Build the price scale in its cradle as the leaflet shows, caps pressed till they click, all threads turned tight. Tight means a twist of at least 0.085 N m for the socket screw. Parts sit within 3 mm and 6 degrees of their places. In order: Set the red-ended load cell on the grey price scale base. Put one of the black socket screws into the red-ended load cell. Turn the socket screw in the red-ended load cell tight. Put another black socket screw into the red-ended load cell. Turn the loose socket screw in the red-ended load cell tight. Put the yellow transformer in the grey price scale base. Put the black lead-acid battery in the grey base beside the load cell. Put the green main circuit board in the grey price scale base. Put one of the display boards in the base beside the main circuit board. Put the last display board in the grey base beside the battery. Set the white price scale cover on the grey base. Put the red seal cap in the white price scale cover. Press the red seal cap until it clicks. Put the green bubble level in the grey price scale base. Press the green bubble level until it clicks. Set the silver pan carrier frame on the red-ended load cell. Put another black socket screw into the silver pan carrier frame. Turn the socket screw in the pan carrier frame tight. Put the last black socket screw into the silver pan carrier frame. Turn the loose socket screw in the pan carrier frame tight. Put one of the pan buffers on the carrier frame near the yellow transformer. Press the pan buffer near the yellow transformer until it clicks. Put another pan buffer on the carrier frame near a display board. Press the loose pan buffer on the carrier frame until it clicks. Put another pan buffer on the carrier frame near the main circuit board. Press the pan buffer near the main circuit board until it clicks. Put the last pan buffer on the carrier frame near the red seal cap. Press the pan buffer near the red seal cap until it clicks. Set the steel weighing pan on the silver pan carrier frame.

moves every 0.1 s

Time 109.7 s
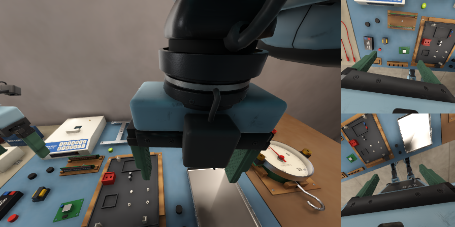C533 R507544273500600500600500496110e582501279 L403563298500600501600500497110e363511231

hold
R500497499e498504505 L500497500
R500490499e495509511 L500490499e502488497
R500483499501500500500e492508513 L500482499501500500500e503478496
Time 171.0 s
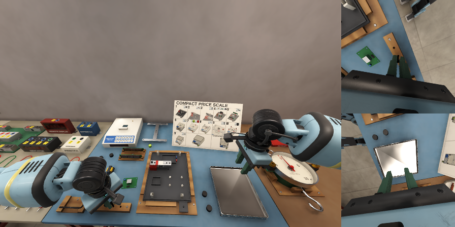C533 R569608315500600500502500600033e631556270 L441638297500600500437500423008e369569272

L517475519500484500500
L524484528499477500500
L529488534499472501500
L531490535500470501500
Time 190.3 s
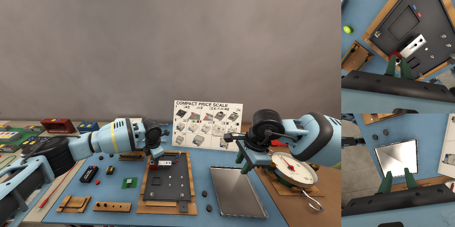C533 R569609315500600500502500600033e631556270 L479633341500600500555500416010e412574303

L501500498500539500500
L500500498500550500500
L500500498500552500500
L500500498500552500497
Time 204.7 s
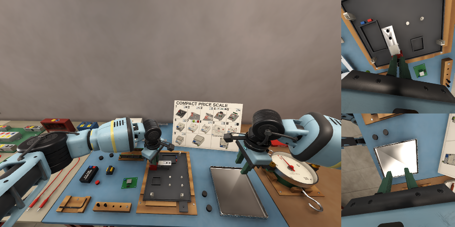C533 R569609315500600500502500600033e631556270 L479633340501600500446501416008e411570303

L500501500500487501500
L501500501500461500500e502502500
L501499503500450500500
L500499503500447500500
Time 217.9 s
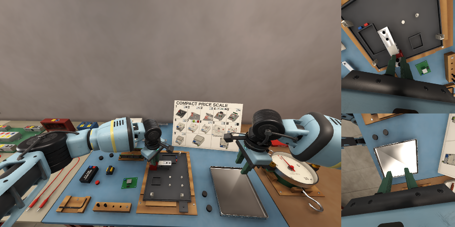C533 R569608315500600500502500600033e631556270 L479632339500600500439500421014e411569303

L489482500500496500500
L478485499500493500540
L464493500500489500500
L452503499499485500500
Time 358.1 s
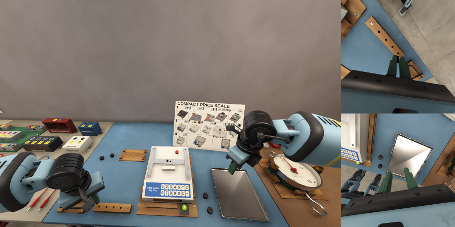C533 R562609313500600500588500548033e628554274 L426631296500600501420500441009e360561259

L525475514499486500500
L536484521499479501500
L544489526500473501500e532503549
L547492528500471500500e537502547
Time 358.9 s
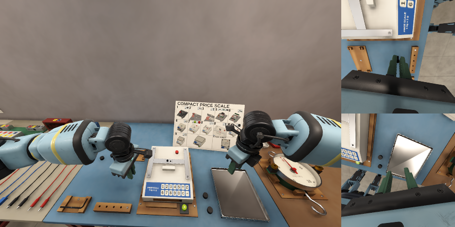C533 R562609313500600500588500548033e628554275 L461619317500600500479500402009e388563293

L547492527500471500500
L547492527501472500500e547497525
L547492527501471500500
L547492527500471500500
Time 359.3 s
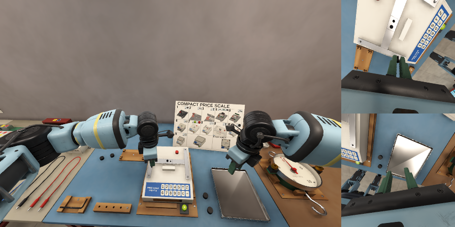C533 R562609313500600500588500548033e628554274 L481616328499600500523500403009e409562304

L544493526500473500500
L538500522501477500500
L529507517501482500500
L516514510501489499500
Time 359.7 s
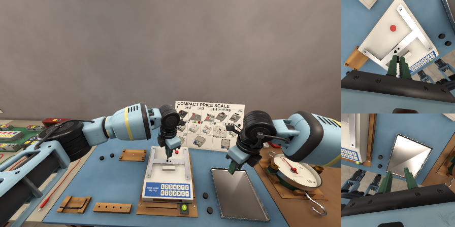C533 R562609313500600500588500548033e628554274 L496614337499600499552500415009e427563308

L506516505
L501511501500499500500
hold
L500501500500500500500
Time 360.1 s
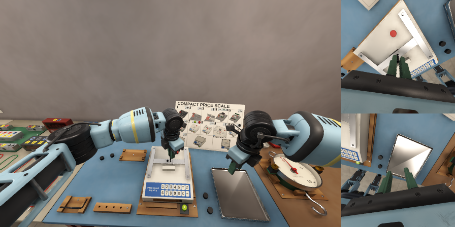C533 R562609313500600500588500548033e628554274 L500620339500600500558500419009e429565308

hold
hold
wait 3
L500501501
L500504501
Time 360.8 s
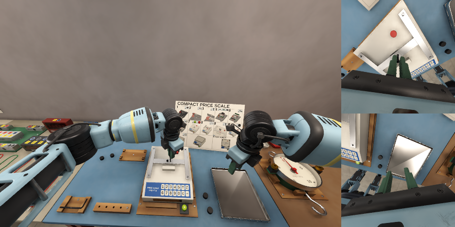C533 R562609313500600500588500548033e628554274 L499620340500600500558500419009e429565308

L500507501
L500508500
L500507500
L500504500
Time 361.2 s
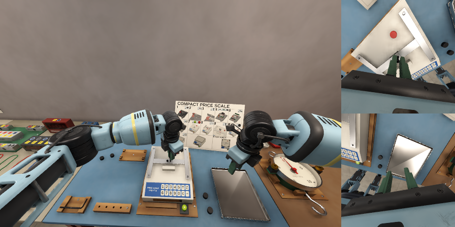C533 R562609313500600500588500548033e628554274 L499623340500600500558500418009e429567308

hold
hold
L500505499500501500500e500499500
L500509499
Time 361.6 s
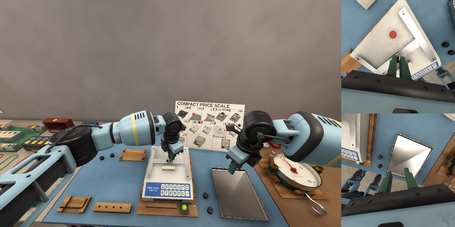C533 R562609313500600500588500548033e628554274 L499625340500600500557500418009e429567308

L500510500
L501510500
L500507500
hold
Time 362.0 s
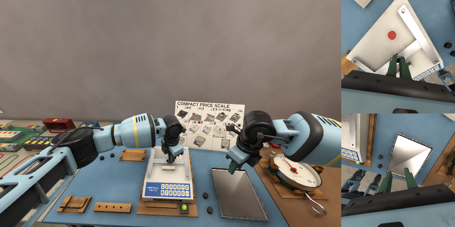C533 R562609313500600500588500548033e628554275 L500628340500600500557500418009e430569307

hold
L500501499500523500504
L501501498500547500500
L501501497500557500500e499494501
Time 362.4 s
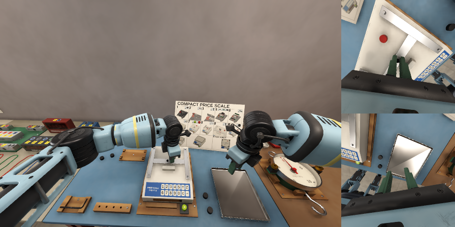C533 R562609313500600500588500548033e628554274 L500628339500600500517500401009e430568307

L500500497500557499500
L499500497500557499500
L499501497500553500500
L499501498500533500500
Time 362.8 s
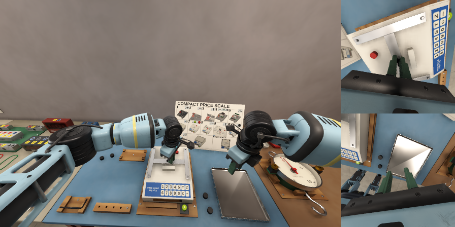C533 R562609313500600500588500548033e628554274 L500628338500600500442500419009e429567308

L500500499500512500500
hold
L500500499500500500500
hold
L500500500500499500510
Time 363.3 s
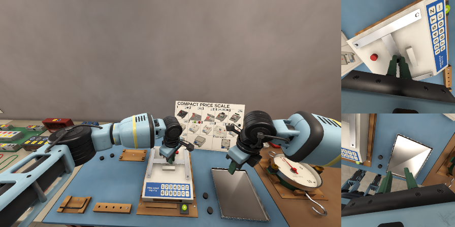C533 R562609313500600500588500548033e628554274 L500628338500600501438500421009e429566308

L500499500500494500505e500497501
L500498501500487500500
L500498502500473500500
L501500502500459500500
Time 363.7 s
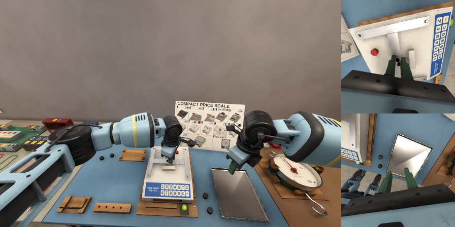C533 R562609313500600500588500548033e628554274 L500627338500600501465501406014e429566308

L501501502499453500500e502502499
L500500503499452500500
L499499503500452500500
L499501501500455501500
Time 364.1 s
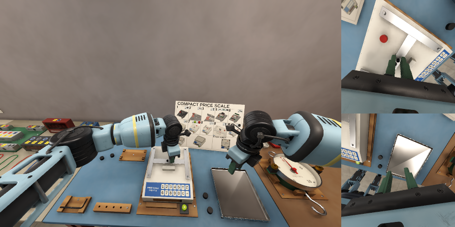C533 R562609313500600500588500548033e628554274 L499627339500600500534500406014e429568308

L500500501500466500500
L500500501500483500493
L500500500500513500500
L500500499500539500500e500494501
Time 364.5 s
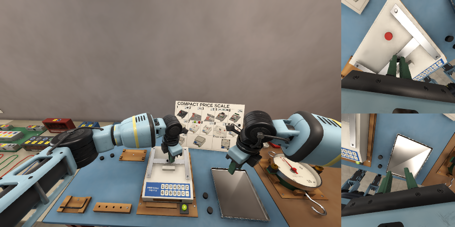C533 R562609313500600500588500548033e628554275 L500627339500600500538500408009e430569307

L500500498500551500500
L500500498501552500497
L499500498501552500500
L499500498500549500500e498494501
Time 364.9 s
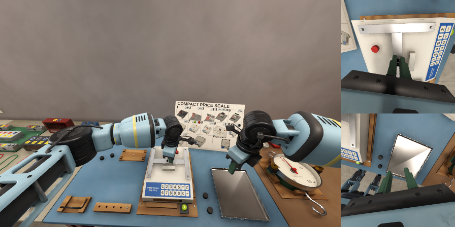C533 R562609313500600500588500548033e628554274 L500627338500600501472501404009e429567308

L499500499500537500500
L499500499500518500505
L500500501500487500500
L501500502499461500500
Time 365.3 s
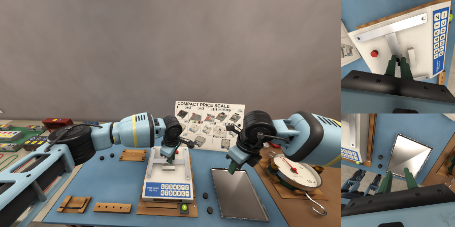C533 R562609313500600500588500548033e628554274 L500627338500600501457500409014e429566308

L501500502499450500500
L500500502500448501500e501502500
L500500502500448501500
L500500502500451500500
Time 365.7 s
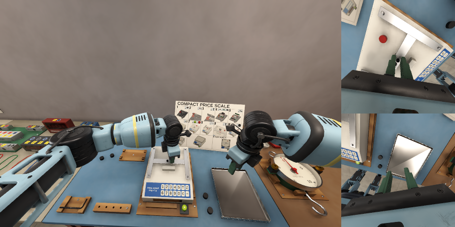C533 R562609313500600500588500548033e628554274 L500627339500600500532500405014e430567307

L500500502500464500500
L499500501500482500493
L500500499500512500500
L501500498500539500500e500494501
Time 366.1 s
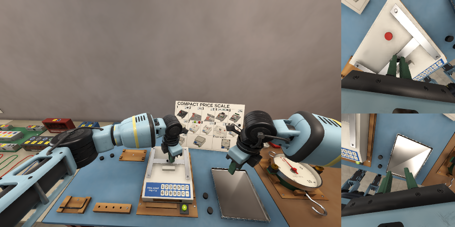C533 R562609313500600500588500548033e628554274 L500627339500600500538500408009e429569307

L500500498500550500500
L500500498500552500500
L499500498500553499497
L499500498500550499500e498494500
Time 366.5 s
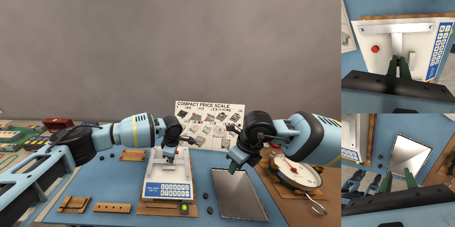C533 R562609313500600500588500548033e628554274 L500627338500600500463500407009e429567308

L499500499500536500500
L499500499500517500505
L500500501500487500500
L500500502500461501500
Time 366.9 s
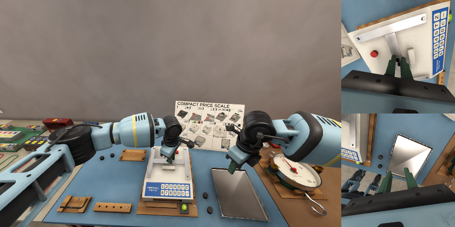C533 R562609313500600500588500548033e628554274 L500627338500600500458500409014e429566308

L501500502500450501500
L501500502500449500500e501502500
L500500502500448500500
L499500503500450500500
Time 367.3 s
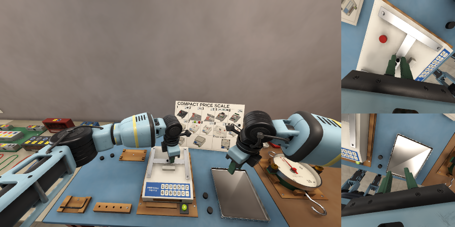C533 R562609313500600500588500548033e628554274 L500627339500600500533500406014e429567308

L500500502500464500500
L500500500500483500493
L500500499500513500500
L500500499500539500500e500494502
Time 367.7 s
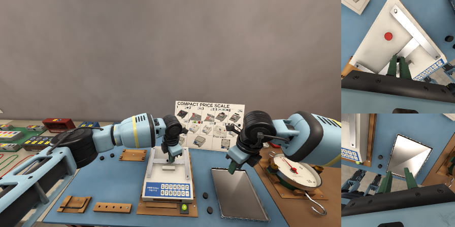C533 R562609313500600500588500548033e628554274 L500627339500600500538500408009e429569307

L500500498500550500500
L500500498500552500497
L499500498500553500500
L499500498501550500500
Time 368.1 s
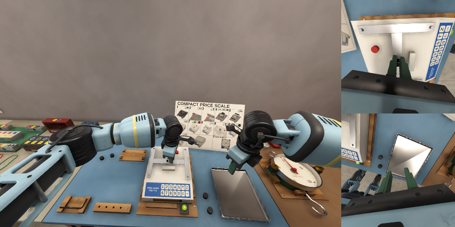C533 R562609313500600500588500548033e628554274 L500627338500600500462500407008e429567308

L499500499501536500500e498495500
L499500500500517500505
L500500501499487500500
L501501501499461500500
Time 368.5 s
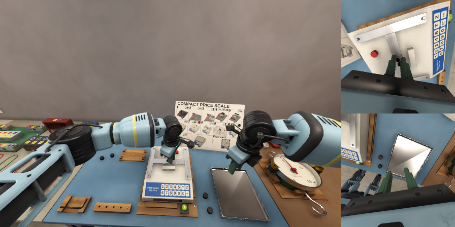C533 R562609313500600500588500548033e628554274 L500627338500600500457500410013e429566308

L501500502500449500500e501503500
L500499503500448501500
L499500503500448501500
L500501502500451500500
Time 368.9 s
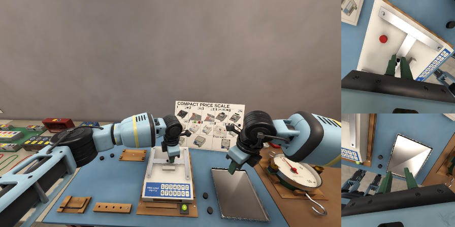C533 R562609313500600500588500548033e628554274 L500627339500600500533500405013e430568307

L500500501500464500500e500501500
L500500500500483500493
L500500499500512500500
L500500498500538500500
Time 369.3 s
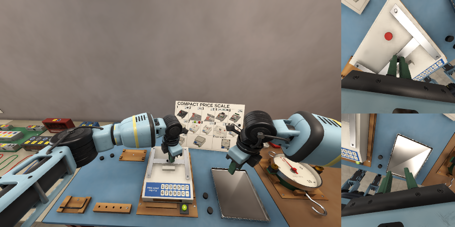C533 R562609313500600500588500548033e628554274 L500627339500600500546500411008e430568307

L500500498500550500500
L500500498500553500500e499494501
L499500498500553500497
L499500498500549500500
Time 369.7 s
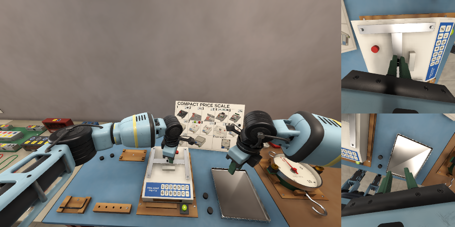C533 R562609313500600500588500548033e628554274 L500627338500600500463500407008e429566308

L499500499500536500500
L499500499500517500506
L500500501500486500500
L501500502500458500500e501501499
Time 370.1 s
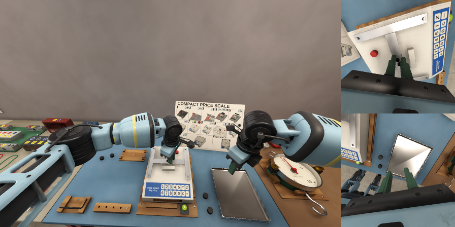C533 R562609313500600500588500548033e628554274 L500627338500600500459500409014e429566308

L501500502500446500500
L500500503500443500500
L500501503500442500500e501504500
L500500502500447500500
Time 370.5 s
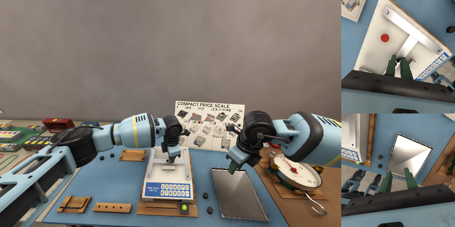C533 R562609313500600500588500548033e628554274 L500627339500600500540500408014e429568307

L500500501500467500500
L500500500500488500500
L500500500500498500500
hold
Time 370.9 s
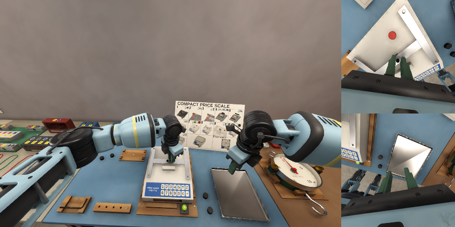C533 R562609313500600500588500548033e628554274 L500627339500600500558500418014e429568307

L500500500500501500493
L500500500500506500500
L500500500500513500500
L500500499500527500500
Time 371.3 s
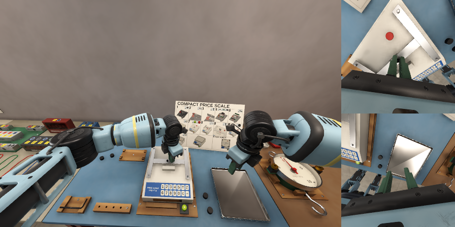C533 R562609313500600500588500548033e628554274 L500627339500600500545500411008e429568307

L500500498500541500497
L500500498500547500500e500494501
L499500498500548500500
L499500498500547500500
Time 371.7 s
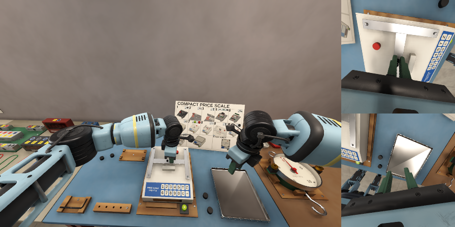C533 R562609313500600500588500548033e628554274 L500627338500600500478500403008e429567308

L499500498500545500500
L499500499500533500500
L499500500500516500506
L499500501500487500500e500498500
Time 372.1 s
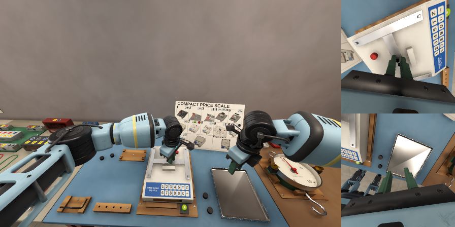C533 R562609313500600500588500548033e628554274 L499627338500600500444500417014e429566308

L500500502500462500500
L501500502500450500500
L501501502500447500500e502504500
L500500503500448501500
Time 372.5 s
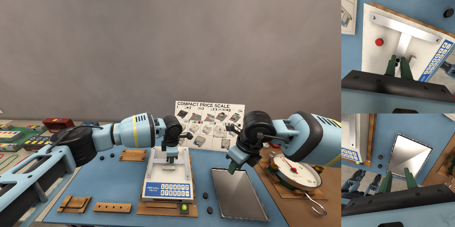C533 R562609313500600500588500548033e628554274 L500627339500600500514500401014e429567308

L500500502500451500500
L500500501500464500500
L499500501500483500493
L500500500500512500500
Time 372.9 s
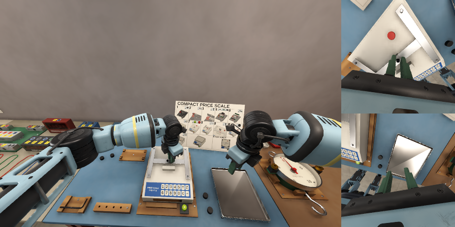C533 R562609313500600500588500548033e628554274 L500627339500600500552500414008e430569307

L501500498500538500500e500494501
L500500498500551500500
L500500498500552500500
L499500498500552500497
